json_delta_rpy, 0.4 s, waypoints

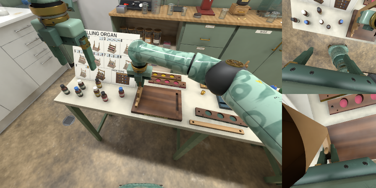R 598 3 96, 15 -3 -99, -20 -98 0, 12. L 478 204 309, 0 0 -100, -26 -97 0, 99. Base. Head 0 50. Camera 172 0 520, 64 0 -77, 0 -100 0

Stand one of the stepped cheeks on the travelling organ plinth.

{"right": {"position": {"x": -0.2, "y": 0.3, "z": -10.8}, "grip": 0.00}, "left": {"position": {"x": -0.2, "y": -0.1, "z": 0.0}}}
